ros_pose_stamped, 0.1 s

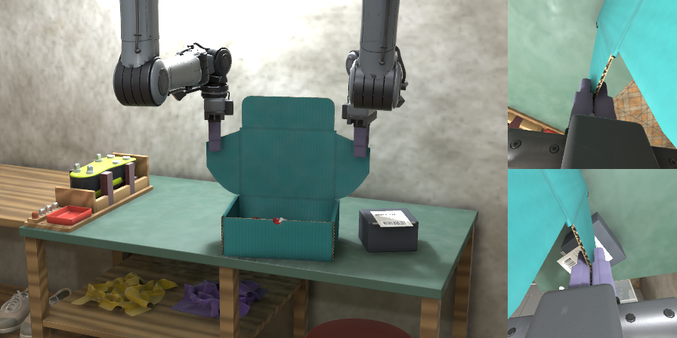R 442 -103 223, 0 0 -100, 100 1 0, 6. L 359 244 224, 0 0 -100, -90 -43 0, 6. Base. Camera -1396 -601 669, 89 38 -25, 39 -92 0
right_pose: {position: {x: 0.4418, y: -0.1032, z: 0.2231}, orientation: {x: -0.702, y: -0.712, z: -0.001, w: 0.000}}
right_gripper: {position: 0.0063}
left_pose: {position: {x: 0.3593, y: 0.2442, z: 0.2244}, orientation: {x: -0.846, y: 0.534, z: 0.000, w: 0.002}}
left_gripper: {position: 0.0063}
base: {forward: 0.0000, left: 0.0000, turn_left: 0.000}

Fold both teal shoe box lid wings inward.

right_pose: {position: {x: 0.4324, y: -0.1012, z: 0.2236}, orientation: {x: -0.754, y: -0.657, z: -0.001, w: 0.000}}
right_gripper: {position: 0.0003}
left_pose: {position: {x: 0.3509, y: 0.2384, z: 0.2243}, orientation: {x: -0.885, y: 0.465, z: 0.000, w: 0.002}}
left_gripper: {position: 0.0000}
base: {forward: 0.0001, left: 0.0001, turn_left: 0.000}
